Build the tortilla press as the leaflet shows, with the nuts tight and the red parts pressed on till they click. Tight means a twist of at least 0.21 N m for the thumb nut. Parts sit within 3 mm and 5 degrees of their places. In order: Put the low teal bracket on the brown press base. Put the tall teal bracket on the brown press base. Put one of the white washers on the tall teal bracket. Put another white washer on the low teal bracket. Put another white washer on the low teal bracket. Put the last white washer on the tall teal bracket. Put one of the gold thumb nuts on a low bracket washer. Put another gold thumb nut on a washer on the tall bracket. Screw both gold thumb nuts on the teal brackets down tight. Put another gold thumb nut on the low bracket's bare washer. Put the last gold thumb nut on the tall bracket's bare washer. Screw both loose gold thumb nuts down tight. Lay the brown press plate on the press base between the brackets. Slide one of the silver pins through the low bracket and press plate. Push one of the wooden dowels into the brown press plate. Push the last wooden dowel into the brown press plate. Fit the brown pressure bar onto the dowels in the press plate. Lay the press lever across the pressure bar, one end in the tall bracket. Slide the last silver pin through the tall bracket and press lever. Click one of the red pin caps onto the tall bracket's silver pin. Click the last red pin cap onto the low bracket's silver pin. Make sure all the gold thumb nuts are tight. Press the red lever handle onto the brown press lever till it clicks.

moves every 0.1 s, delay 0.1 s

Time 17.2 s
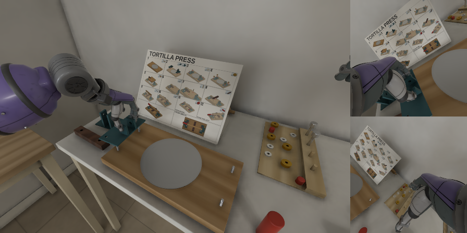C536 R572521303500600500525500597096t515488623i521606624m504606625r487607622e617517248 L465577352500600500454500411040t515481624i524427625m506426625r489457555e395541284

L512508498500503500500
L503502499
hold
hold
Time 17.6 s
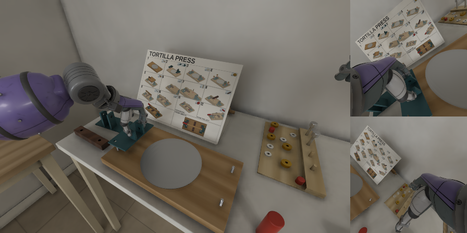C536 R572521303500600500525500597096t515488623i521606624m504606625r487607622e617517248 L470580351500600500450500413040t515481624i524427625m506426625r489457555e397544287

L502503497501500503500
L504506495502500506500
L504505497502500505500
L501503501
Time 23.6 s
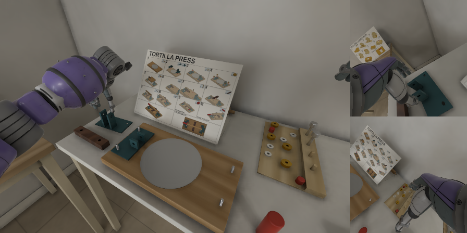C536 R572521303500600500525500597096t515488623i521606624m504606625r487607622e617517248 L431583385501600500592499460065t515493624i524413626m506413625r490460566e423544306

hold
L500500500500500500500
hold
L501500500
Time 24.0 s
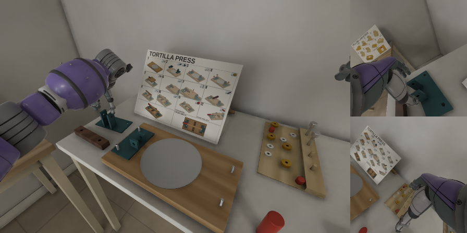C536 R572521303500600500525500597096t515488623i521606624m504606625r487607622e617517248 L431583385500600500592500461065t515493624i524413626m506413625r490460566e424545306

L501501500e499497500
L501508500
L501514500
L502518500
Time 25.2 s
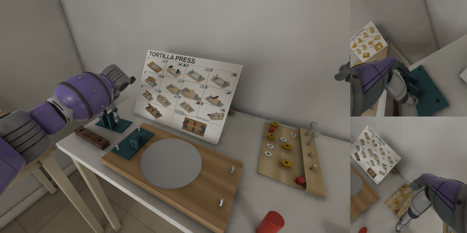C536 R572521303500600500525500597096t515488623i521606624m504606625r487607622e617517248 L433595385500600500592500461065t515493624i524413626m506413625r490460566e425549306

Lt500497500i500502500m500503500
Lt500495500i500505500m500505500
hold
Lt500495500i500505500m500505500
Lt500496500i500505500m500505500
Lt500496500i500505500m500505500
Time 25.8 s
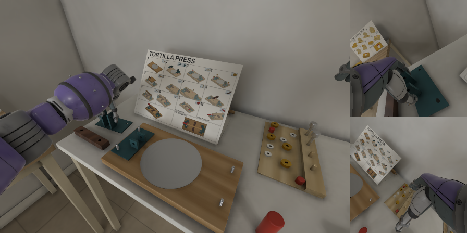C536 R572521303500600500525500597096t515488623i521606624m504606625r487607622e617517248 L433595385500600500592500461056t515488624i524418626m506418625r490460566e425549306

Lt500496500i500505500m500505500
Lt500496500i500505500m500505500
Lt500496500i500505500m501500500
Lt500496500i500506500
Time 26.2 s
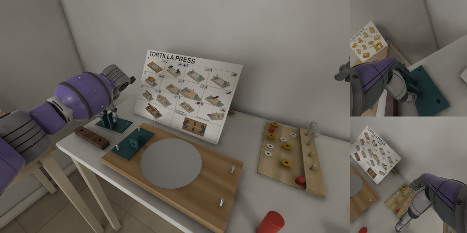C536 R572521303500600500525500597096t515488623i521606624m504606625r487607622e617517248 L432595385500600500592500461045t515484624i524424626m506424626r490460566e425549306

Lt501489498i499506499m500506498r500500499
Lt502476494i499512497m499513496r500500497
Lt503466490i498517496m499517495
Lr500500497
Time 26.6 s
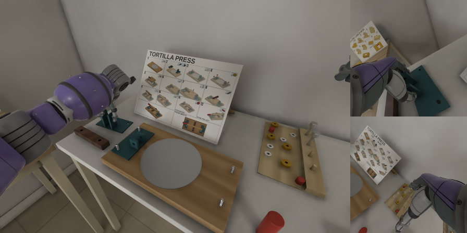C536 R572521303500600500525500597096t515488623i521606624m504606625r487607622e617517248 L433595385500600500592500461041t515482624i524426626m506426625r490460564e425549306

Lt503466490i498518496m500517495r500500497
Lt503466489
Lr500500497
L500499500
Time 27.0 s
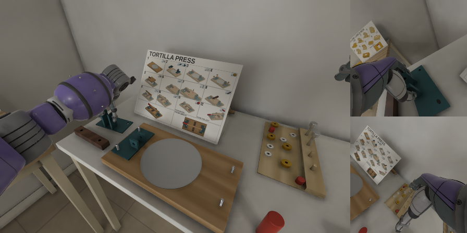C536 R572521303500600500525500597096t515488623i521606624m504606625r487607622e617517248 L433595385500600500592500461040t515481624i524426625m507426625r490460560e425549306

L500492500r500499497
L501484499501502501500
L506474495501508501500
L513467490500514500500r500499499
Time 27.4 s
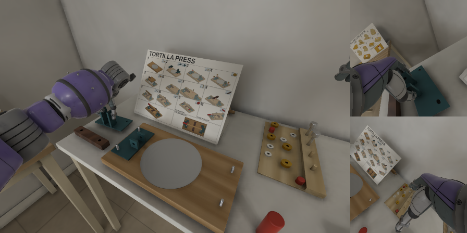C536 R572521303500600500525500597096t515488623i521606624m504606625r487607622e617517248 L434589384499600501590501457040t515481624i524426626m507426625r490459557e423548305

L522463484500518499500e481488494
L529466480499520499500e484489494
L534470476499521500500r500499499e488492495
L537474474500521500500e492494497
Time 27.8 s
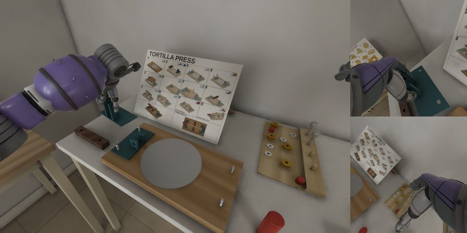C536 R572521303500600500525500597096t515488623i521606624m504606625r487607622e617517248 L444576377500600500576500435040t515481624i524426626m507426625r490458557e417544303

L539479473500520500500e495496498
L541482472499521499500e499496500
L542485471499521499500e503498502
L541488471499520500500e505499503
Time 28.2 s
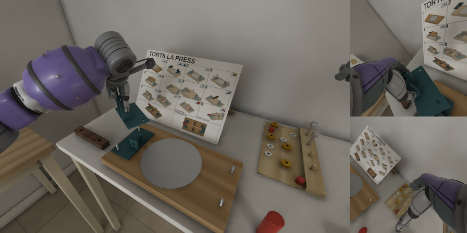C536 R572521303500600500525500597096t515488623i521606624m504606625r487607622e617517248 L463566364500600501549501413040t515481624i524426626m507426625r490457556e415542302

L542492471499520500500e507500504
L543495471500520499500e509499505
L542498471500520499500e509493506
L542500471499520500500e510494507
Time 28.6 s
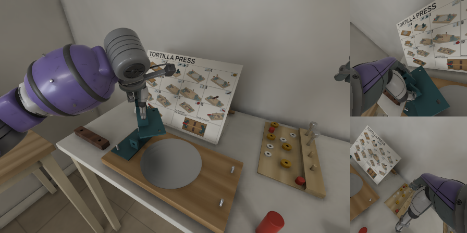C536 R572521303500600500525500597096t515488623i521606624m504606625r487607622e617517248 L479564352500600501524501403040t515481624i524426626m507426625r490457556e417542303

L542503470499519500500e513501507
L541505471499519499500e517505507
L542508471499519499500e519507507
L542511471500519500500e521508507
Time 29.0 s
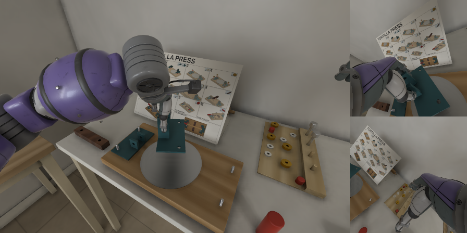C536 R572521303500600500525500597096t515488623i521606624m504606625r487607622e617517248 L497566339500600500495500400040t515481624i524426626m507426625r490457556e423541307

L541512471500518500500e522507507
L540513471500518499500
L540514472500518499500
L539514473499516500500
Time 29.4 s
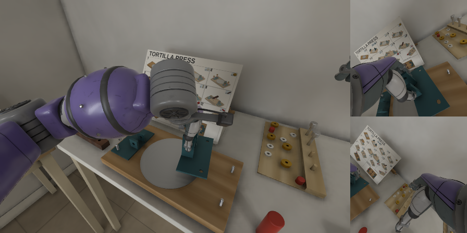C536 R572521303500600500525500597096t515488623i521606624m504606625r487607622e617517248 L515572327500600501468501405040t515481624i524426626m507426625r490457556e433545310

L534512476499513500500
L527509481500510499500
L514504490500506499500
hold
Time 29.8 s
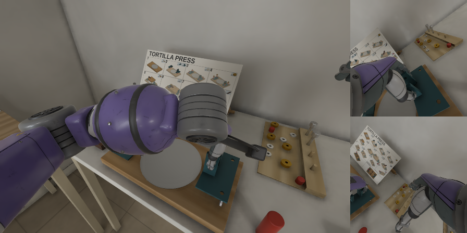C536 R572521303500600500525500597096t515488623i521606624m504606625r487607622e617517248 L529577318500600500451500413040t515481624i524426626m507426625r490457556e444549311

hold
hold
L500504499499499499500
L500507498
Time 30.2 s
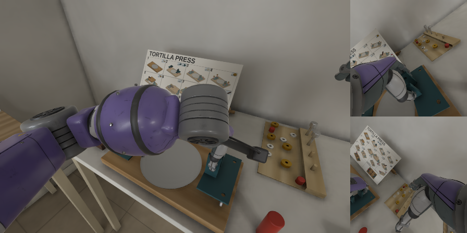C536 R572521303500600500525500597096t515488623i521606624m504606625r487607622e617517248 L529577317500600500450500413040t515481624i524426626m507426625r490457556e445549311

L500506499499500499500
L500504501
L500503501
L500502501
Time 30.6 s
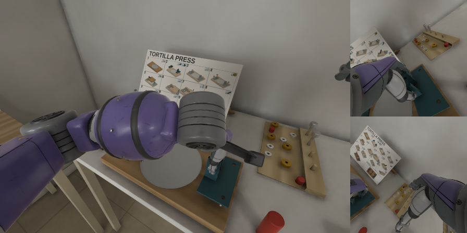C536 R572521303500600500525500597096t515488623i521606624m504606625r487607622e617517248 L529580317501600499451499413040t515481624i524426626m507426625r490457556e444551310

L500502501
L500502501
L500502501
L500503500
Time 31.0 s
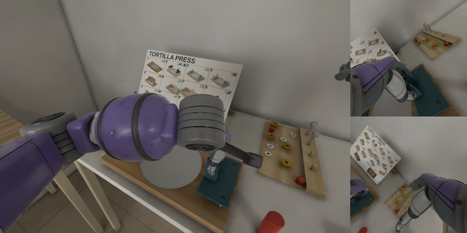C536 R572521303500600500525500597096t515488623i521606624m504606625r487607622e617517248 L529581318502600499451500413040t515481624i524426626m507426625r490457556e444552310

hold
hold
hold
L500504500e499499500
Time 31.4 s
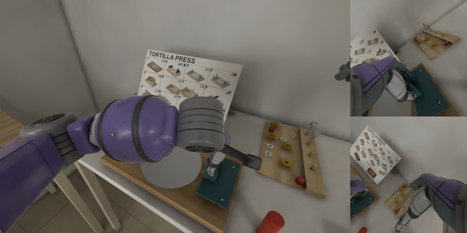C536 R572521303500600500525500597096t515488623i521606624m504606625r487607622e617517248 L529582318502600498451499413040t515481624i524426626m507426625r490457556e443553310

L500509500e498502499
L500511500e498504498
L500509500
L500506500
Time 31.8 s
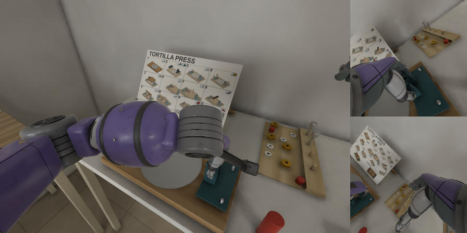C536 R572521303500600500525500597096t515488623i521606624m504606625r487607622e617517248 L529586318502600499451500413040t515481624i524426626m507426625r490457556e443554309

L500504500
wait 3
L500500500t502482496i499509498m499509498
Lt500499500i500500501m500501500
Lt500501500i500499500m500499500
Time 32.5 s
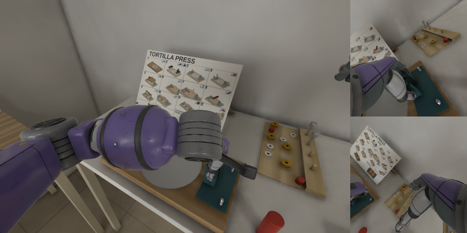C536 R572521303500600500525500597096t515488623i521606624m504606625r487607622e617517248 L529587318502600499451500413041t515482624i524426626m507426625r490457556e443555309

Lt500501500i500498500m500498500
Lt500501500i500498500m500498500
Lt500502500i500497500m500497500
Lt500508500i500493500m500492500r500501504
Li500492500m500492500r500502506
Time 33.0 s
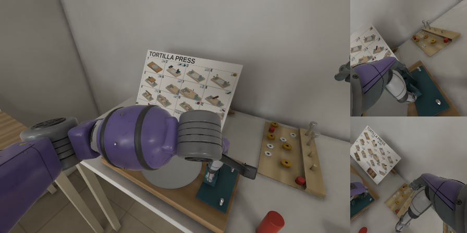C536 R572521303500600500525500597096t515488623i521606624m504606625r487607622e617517248 L529587318502600499451500413047t515484624i524423626m507423625r490457556e443555309

Lt500505500m500495500r500503507
Li500498499r500501506
Lr500500504
Lm499500500
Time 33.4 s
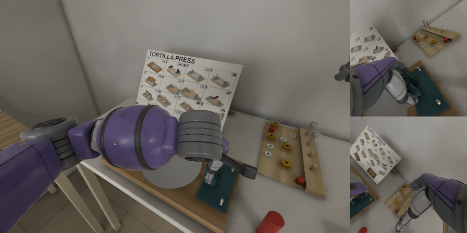C536 R572521303500600500525500597096t515488623i521606624m504606625r487607622e617517248 L529587318502600499451500413061t515491624i524416626m507416625r490460563e443555309

L500496500r500500501
L500488500r500500501
L500481500
L500479500
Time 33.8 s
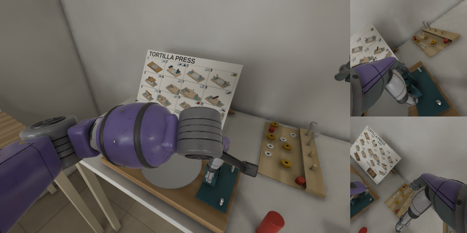C536 R572521303500600500525500597096t515488623i521606624m504606625r487607622e617517248 L529585318502600499451500413061t515491624i524416625m506416625r490460565e443554309

L500472500
L500463500
L500460500e508475507
L500465500
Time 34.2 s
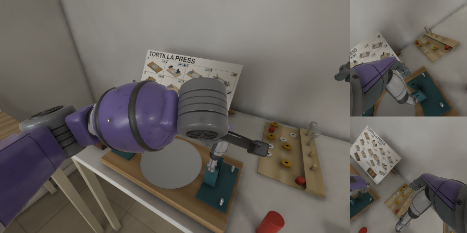C536 R572521303500600500525500597096t515488623i521606624m504606625r487607622e617517248 L529572318502600499451500413061t515491624i524416625m506416625r490460566e445548311

L500474500
L500488500
hold
hold
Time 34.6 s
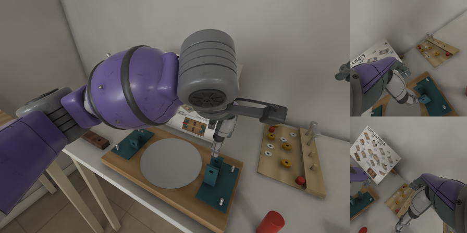C536 R572520303500600500525500597096t515488623i521606624m504606625r487607622e617517248 L529561317502600499451500413061t515491624i524416625m506416625r490460566e447540313

hold
Ri499500500m500493500r500499500
Ri497500500m500467494r500480501
Ri495500500m501444473r501448487
Ri495500500m502449457r502437457
Rm501472460r502458447
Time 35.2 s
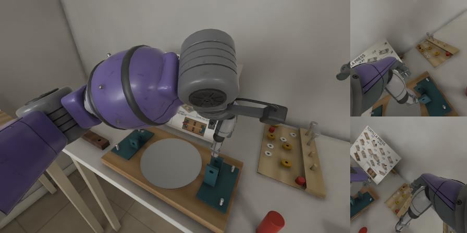C536 R572520303500600500525500597086t515488623i518605624m505572618r488583622e617517248 L529561317502600499451500413061t515491624i524416625m506416625r490460566e447541313

Rm501492478r502485460
Rm501498493r501498486
Rm500499495r500500494
hold
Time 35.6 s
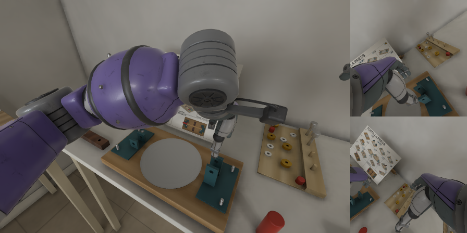C536 R572520303500600500525500597072t515488623i515605624m506544579r490540569e617517248 L529561317502600499451500413061t515491624i524416625m506416625r490460566e447541313

hold
B504496495
B512489486
B522482476
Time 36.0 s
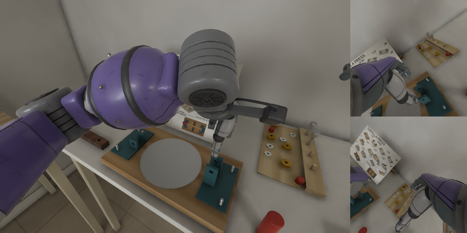C536 R572520303500600500525500597072t515488623i515605624m506543575r490540566e618517248 L529561318502600499451500413061t515491624i524416625m506416625r490460566e448541313

B530475467
B534470461
B537467457
B538466456
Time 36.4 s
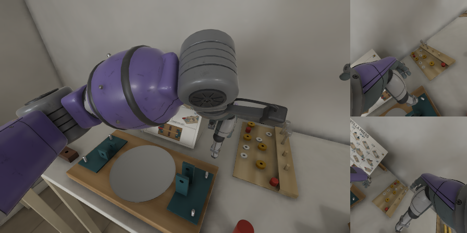C536 R572521303500600500525500597072t515488623i515605624m506543575r490540566e617517247 L529561317502600498451499413061t515491624i524416625m506416625r490460566e447541313

B537468458
B532472463
B526478470
L498499498 B518485479
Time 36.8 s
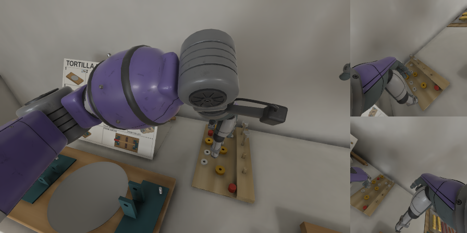C536 R572521303500600500525500597072t515488623i515605624m506543575r490540566e617517247 L529561317501600498451499413061t515491624i524416625m506416625r490460566e447540312

B509493489
hold
hold
hold
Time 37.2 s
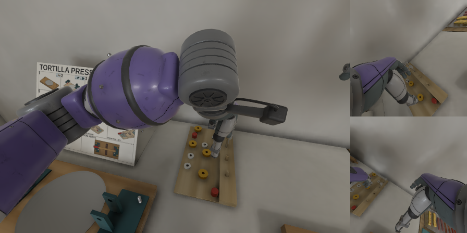C536 R572521303500600500525500597072t515488623i515605624m506543575r490540566e617517247 L529561317501600498451499413061t515491624i524416625m506416625r490460566e447540313

hold
hold
hold
hold
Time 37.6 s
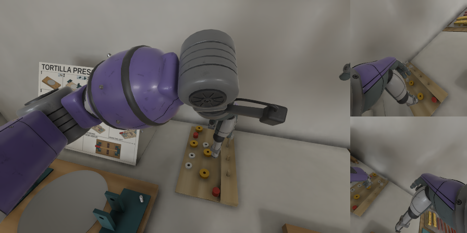C536 R572521303500600500525500597072t515488623i515605624m506543575r490540566e617517248 L529561318502600499451500413061t515491624i524416625m506416625r490460566e447541313

hold
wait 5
R499501500499500501500
R496503500498499503500
R493506501497499505500e500501499
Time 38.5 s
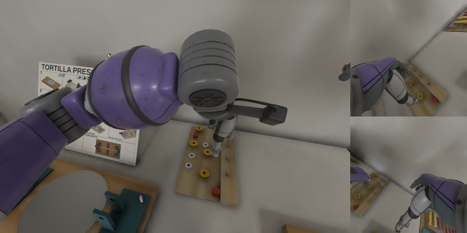C536 R571521303499600499525501597072t515488623i515605624m506543575r490540566e617517248 L529561318502600499451500413061t515491624i524416625m506416625r490460566e447541313

R490508501495499508500
R487510500493498510500e500502502
R483511500491498512500e501501501
R481511499490499515500e501500500
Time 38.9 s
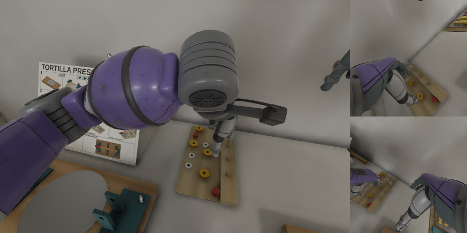C536 R566525303486599490521512597072t515488623i515605624m506543575r490540566e617518248 L529561318502600499451500413061t515491624i524416625m506416625r490460566e447541313

R478511498488499518500e501503500
R475510497486500521500e500506502
R473507497485502523500e499505503
R472504497482503525500e500503501
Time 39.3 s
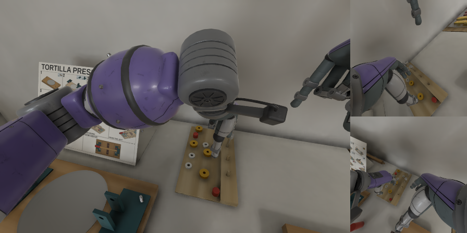C536 R554528301460587472514536592072t515488623i515605624m506543575r490540566e617519249 L529561318502600499451500413061t515491624i524416625m506416625r490460566e447541313

R472499497480505527500e500504501
R473494500478507529500e501506500
R475489504476509530500e500505501
R478483509473512532500e500505501
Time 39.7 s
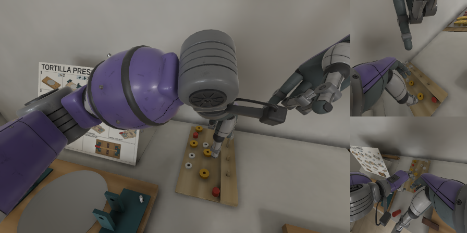C536 R541526300427551454499566575072t515488623i515605624m506543575r490540566e617521250 L529561318502600499451500413061t515491624i524416625m506416625r490460566e447541313

R483478516471515533500e500506501
R490475524468517535500e500510502
R499474532467518534500e500507501
R508475540463520534500e500507501
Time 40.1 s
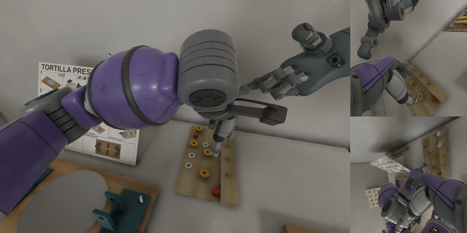C536 R533513308407488465473587541072t515488623i515605624m506543575r490540566e616524251 L529561317502600499451499413061t515491624i524416625m506416625r490460566e447540313

R516477545460520534500e501505498
R522483546458518534500e501506499
R526487543455516533500e502503497
R527494538453512533500e503501495
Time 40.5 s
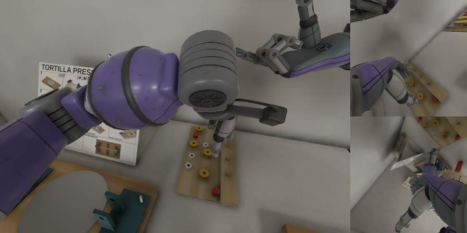C536 R541502330424437515436577501072t515488623i515605624m506543575r490540566e616526251 L529561318502600499451500413061t515491624i524416625m506416625r490460566e447541313

R528498535453508534500e502498496
R528504534453506535500e502498496
R524508533453506534500e502496496
R516514532453505534500e500495500
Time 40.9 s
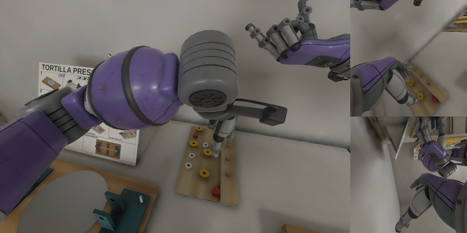C536 R555503348462440570407525471072t515488623i515605624m506543575r490540566e617525249 L529561318502600499451499413061t515491624i524416625m506416625r490460566e447540313

R502516529454504532500e498490502
R485525525453504527500e495487507
R472535519452504521500e492486512
R471543511455505513500e492486511
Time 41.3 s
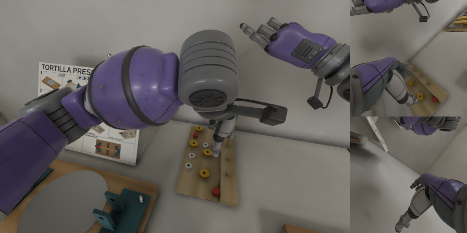C536 R554515361485492599408464483072t515488623i515605624m506543575r490540566e616522251 L529561318502600499451500413061t515491624i524416625m506416625r490460566e447541313

R483548505459507506500e494488509
R502548500463511500500e498491503
R520548495467513496500e501494497 Le501500500
R531543489470512495500e505497493
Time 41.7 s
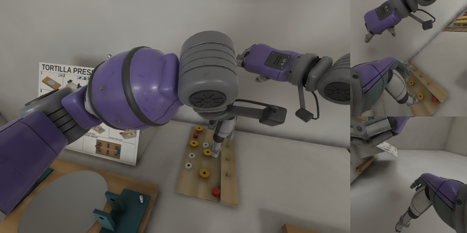C536 R551538363497549587412458520072t515488623i515605624m506543575r490540566e614518254 L529562318502600499451500413061t515491624i524416625m506416625r490460566e447541313

R533541482472510495500e505500491 Le499499500
R530536478473508496500e505501492
R524532475474506497500
R517526474475503499500
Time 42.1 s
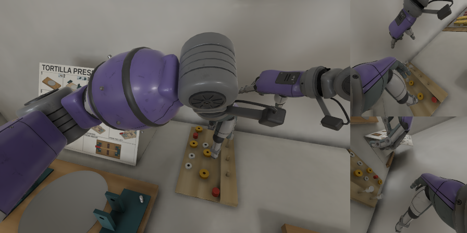C536 R565557353512580559414478547072t515488623i515605624m506543575r490540566e616518251 L529562318502600499451500413061t515491624i524416625m506416625r490460566e447541313

R510521477476502501500
R500515482477501503500
R491508489478501505500
R484503495481502506500e486493520 Le500500501
